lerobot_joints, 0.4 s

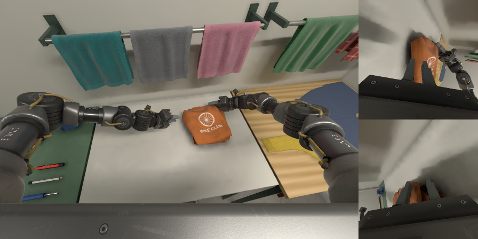R joints 62 26 -96 42 -16 32 -59, 714 -209 891, 41 69 -59, 12 -69 -72, 36. L joints 70 29 -113 97 0 -22 -27, 567 21 949, 47 -67 -58, 10 -61 79, 18. Torso joints 874. Base. Head 0 54. Camera 123 0 1560, 58 0 -81, 0 -100 0
{"right_j1.pos": 62.1, "right_j2.pos": 26.4, "right_j3.pos": -95.9, "right_j4.pos": 41.5, "right_j5.pos": -16.3, "right_j6.pos": 31.7, "right_j7.pos": -59.2, "right_grip.pos": 33, "left_j1.pos": 69.6, "left_j2.pos": 28.6, "left_j3.pos": -112.6, "left_j4.pos": 97.5, "left_j5.pos": -0.4, "left_j6.pos": -21.7, "left_j7.pos": -27.4, "left_grip.pos": 17, "t1.pos": 874.1, "forward.pos": 0.0, "left.pos": 0.0, "turn_left.pos": 0.0, "pan.pos": 0.0, "tilt.pos": 54.4}

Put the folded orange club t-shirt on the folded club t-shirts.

{"right_j1.pos": 61.9, "right_j2.pos": 26.3, "right_j3.pos": -95.4, "right_j4.pos": 44.1, "right_j5.pos": -16.3, "right_j6.pos": 29.0, "right_j7.pos": -58.9, "right_grip.pos": 33, "left_j1.pos": 69.6, "left_j2.pos": 28.6, "left_j3.pos": -112.6, "left_j4.pos": 97.5, "left_j5.pos": -0.4, "left_j6.pos": -21.7, "left_j7.pos": -27.4, "left_grip.pos": 17, "t1.pos": 874.1, "forward.pos": 0.0, "left.pos": 0.0, "turn_left.pos": 0.0, "pan.pos": 0.0, "tilt.pos": 54.4}
